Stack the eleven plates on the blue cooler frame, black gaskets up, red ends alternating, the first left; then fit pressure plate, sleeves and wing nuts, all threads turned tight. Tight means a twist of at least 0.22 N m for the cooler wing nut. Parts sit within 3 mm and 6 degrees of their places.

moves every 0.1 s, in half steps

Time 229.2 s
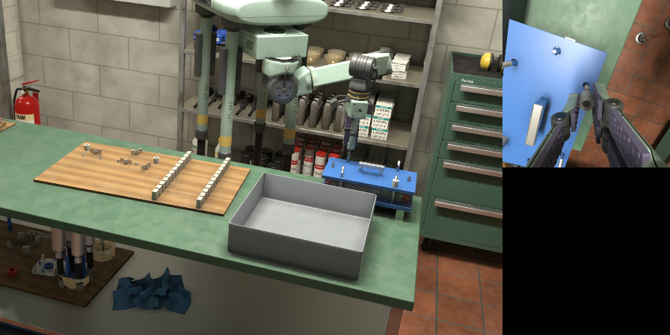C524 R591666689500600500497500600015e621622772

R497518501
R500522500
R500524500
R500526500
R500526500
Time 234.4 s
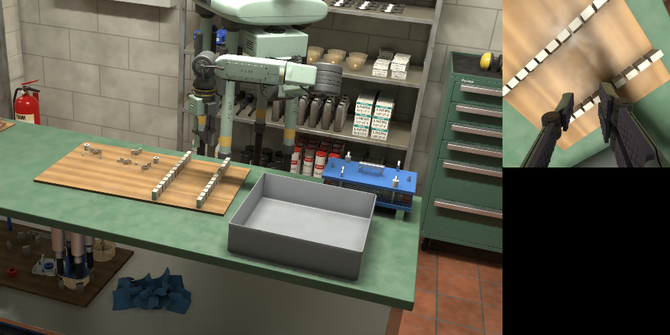C524 R470672688501600500582500557030e559614677

R389522598502542501500e367510470
R396528594502542501500e368506484
R396540581501542503500e369516492
R400552560501540503500e377530498
R413560540499532502500
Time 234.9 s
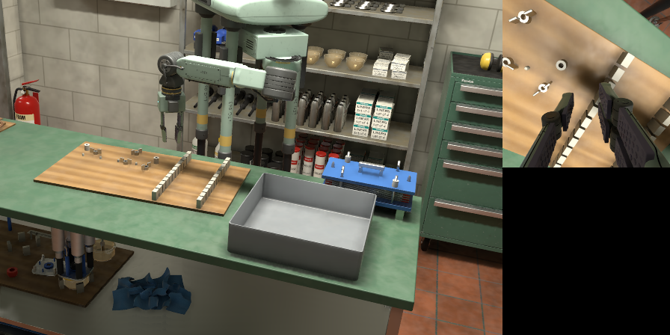C524 R443681710501600500597499524030e525618673

R431562523499524502500
R460548508501512503500
R483534502501506503500
R496516498
hold
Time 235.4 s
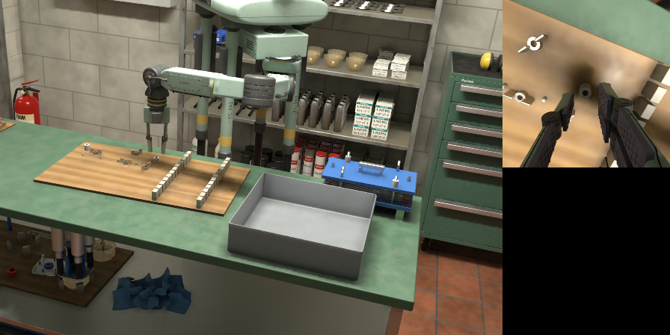C524 R433691713500600500599500512030e514624673

hold
hold
R498510499
R498520499
R499532497
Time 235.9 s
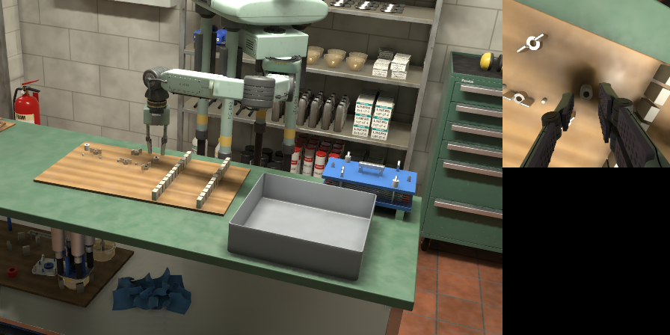C524 R433693713500600500599500512030e513625673

R501538498
R500534500
R500524500
hold
R500504500
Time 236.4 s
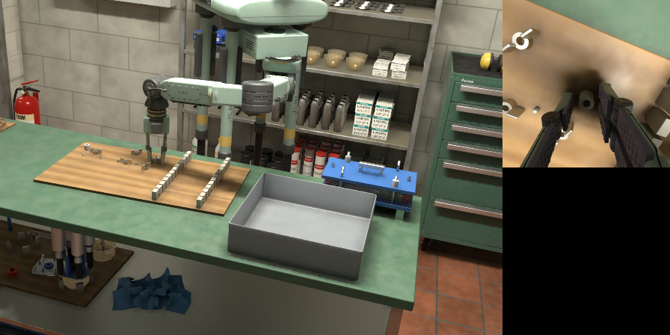C524 R433700713500600500599500513030e513629672

hold
R500500500500500500481
hold
hold
hold
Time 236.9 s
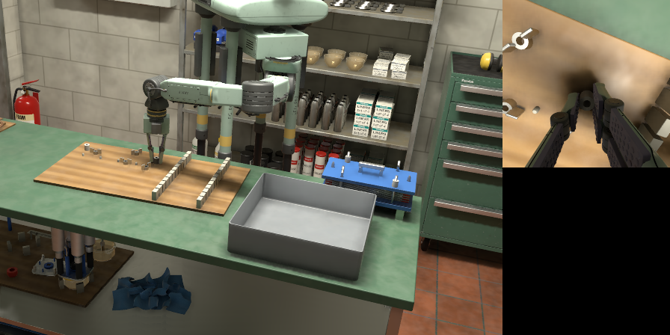C524 R433700713500600500599500513016e513629672

hold
hold
R500490500500500500495
R500472500
R500456500
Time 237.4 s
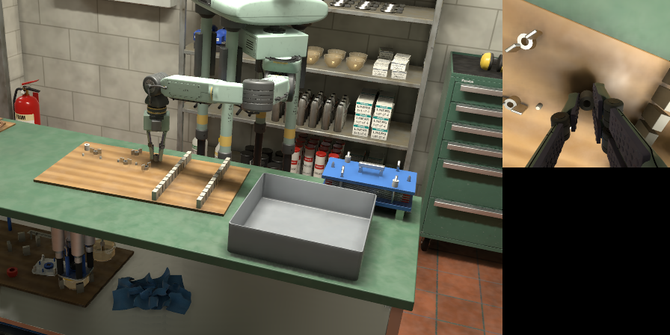C524 R433698713500600500599500512016e513627673

R500450500
R500462500
R500482500
R500496500
hold
hold
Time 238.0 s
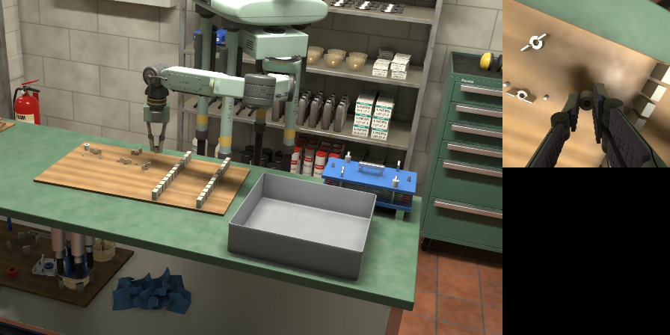C524 R433690713500600500599500513016e514624673

R515486492500492500500
R533470484500484500500
R560446468500474500500
R580432456501464498500
R595430437499456497500
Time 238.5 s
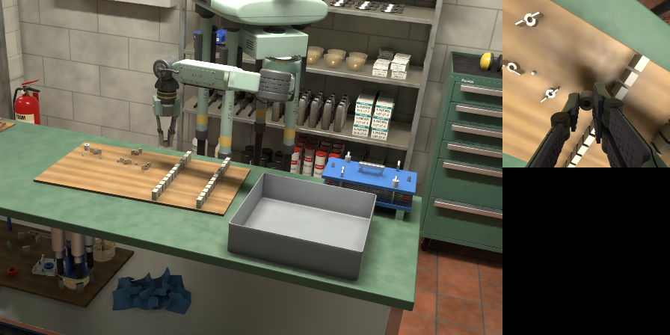C524 R443681707499600500596501529015e527618673

R600442422499452497500
R602458407499450497500
R603470399501452498500
R610478400501456498500
R615482407501458498500
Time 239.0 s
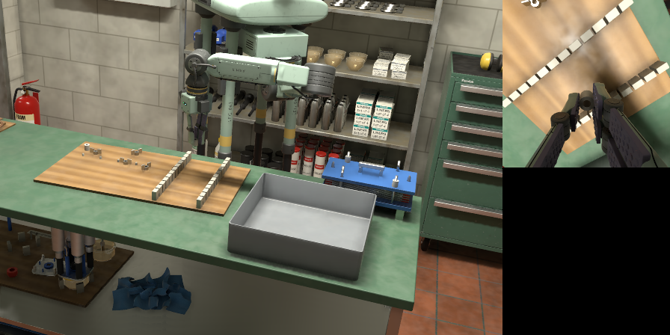C524 R470670684500600500575500566016e560614678

R619486416498462499500
R626486424498464499500
R631486436498466499500
R636486448499468497500
R642486458499468497500
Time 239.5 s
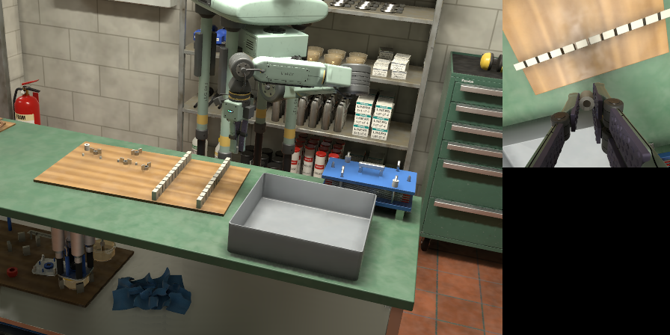C524 R503666666500600500551500586016e589616693

R643488465501470498500
R646488473501470498500
R646490485501468498500
R645490500499468497500
R650492512498466499500
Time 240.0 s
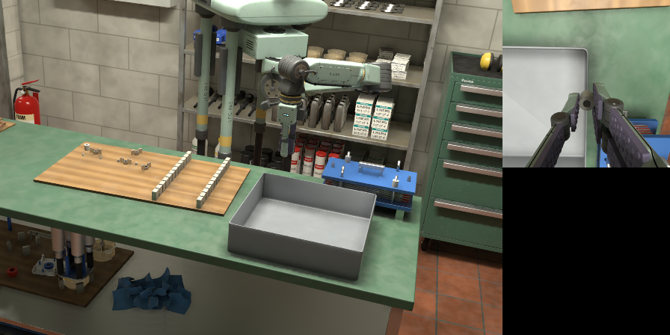C524 R541663661500600500525500597015e610619716

R646492523500466500500e551488622
R642492530501464498500e539482623
R640490543501462498500e530490622
R637492552501458498500
R638490560501452498500
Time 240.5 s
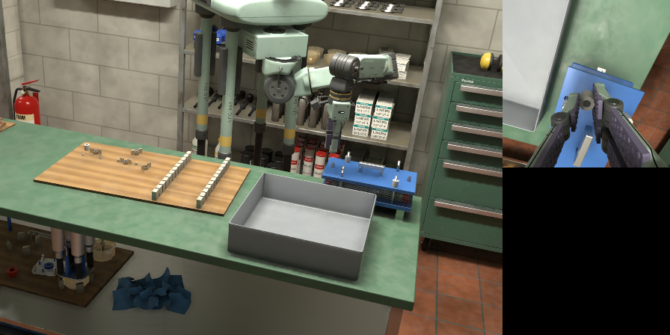C524 R577661670500600500492500600015e621618748

R635488560501448498500
R631488551500446500500e497492596
R633490539500444500500e486468583
R633490518501448498500e485466546
R627492499501454498500
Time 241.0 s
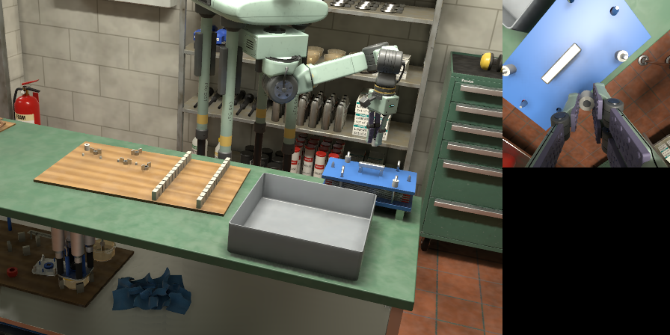C524 R612658682499600500447500585015e619615770

R607504486499464497500
R583514485499474497500
R547520489499486497500
R520520492499494497500
R505514496
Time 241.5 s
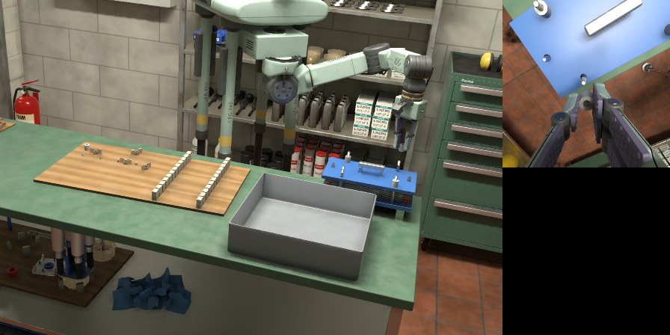C524 R630661680500600500431500572015e620616768

hold
R499500497500500500500
hold
R498502499
R497506496
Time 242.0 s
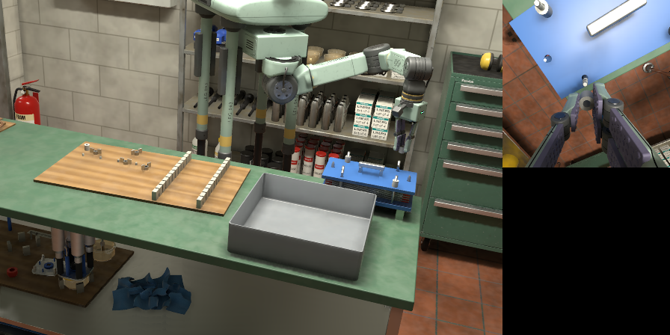C524 R630662680501600500431501572015e620617768

R497512494
R496518491
R496522491
R495522493
R497522496
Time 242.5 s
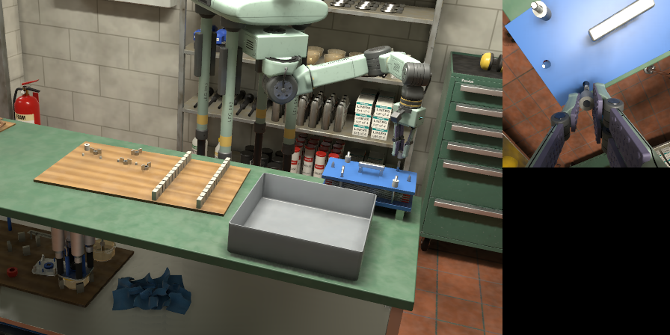C524 R629666678501600500431501572015e621619767

R499524497
R500526500
R500526500499500502500
R500524500
R500518500
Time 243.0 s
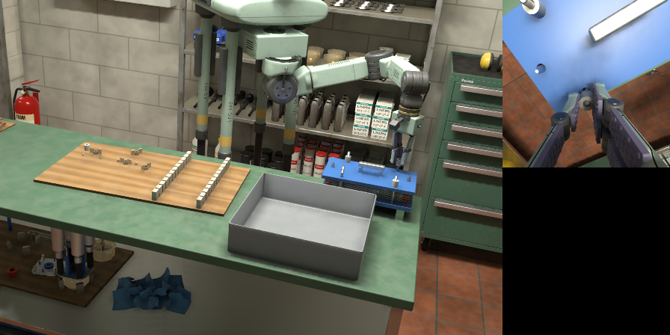C524 R629672678500600500431500572015e622622767

R498510499
hold
R499504502
R501504503
R502504501
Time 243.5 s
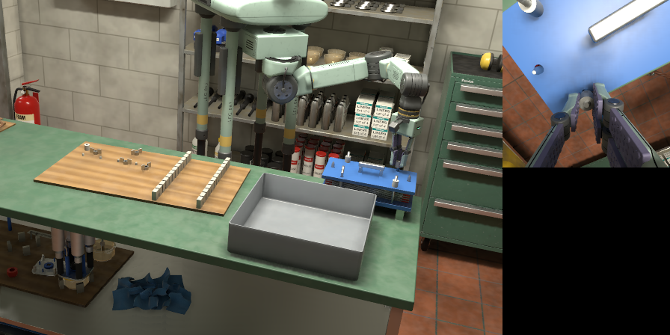C524 R629674678500600499431501572015e622622768

R503506499
hold
R501508498
R501512498
R500518500
R500524500500500500515
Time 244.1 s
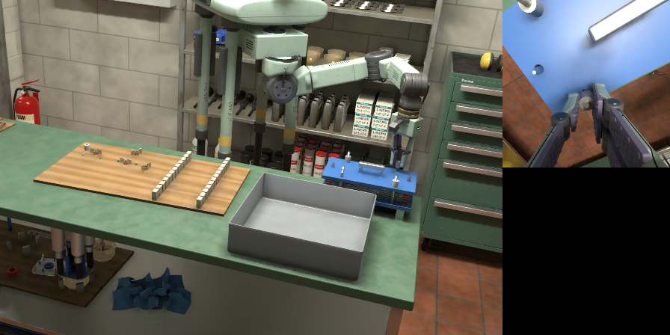C524 R629674678500600499431501572015e622622767

hold
R501516498
hold
hold
hold
R500496500
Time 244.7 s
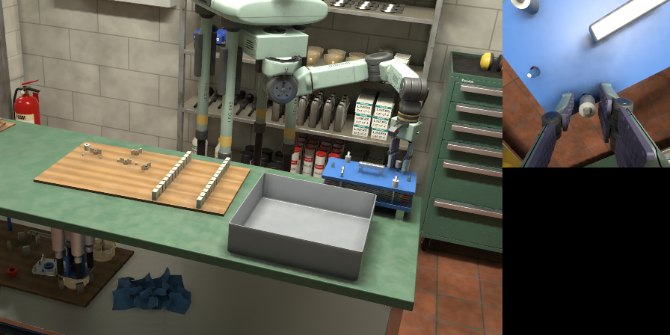C524 R629677678500600500431500572031e622624768

R500476500
R500456500
R500444500
R500446500
R500466500
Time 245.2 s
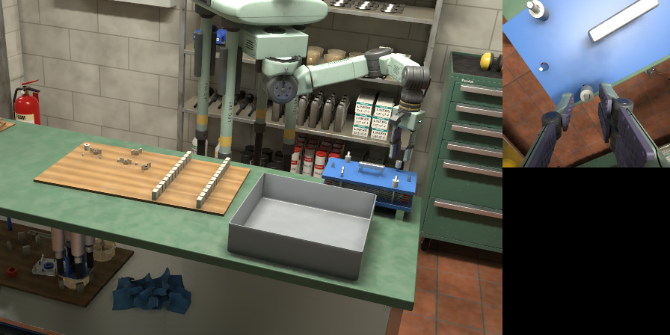C524 R629667678500600499431500572031e621619767

hold
hold
hold
hold
R500510500
R500522500502500501500
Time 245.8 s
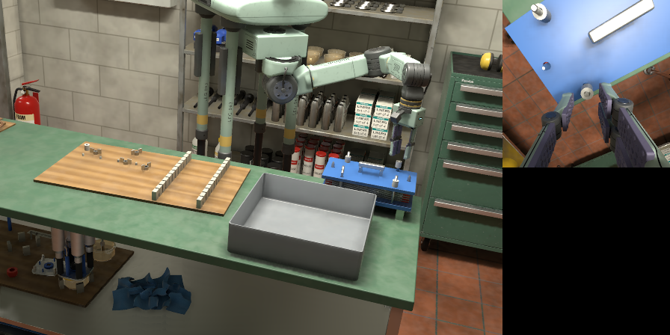C524 R629667678500600500431500572031e621619767

R500532500
R500534500
R500530500
R500520500
R500510500
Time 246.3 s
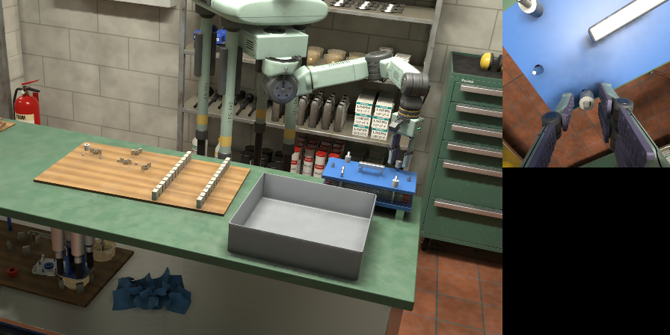C524 R629673678500600500431499572031e622622767

hold
hold
R500498500500500500481
hold
R500500500
hold
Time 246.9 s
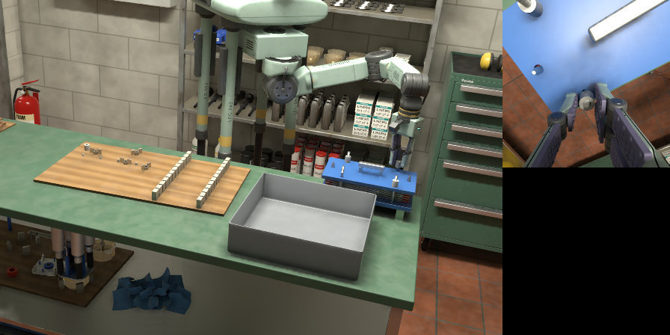C524 R629674678500600500431499572017e622622767

hold
hold
hold
R500500500500500500495
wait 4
R500502500
hold
R499504502
R502504501
R502506501
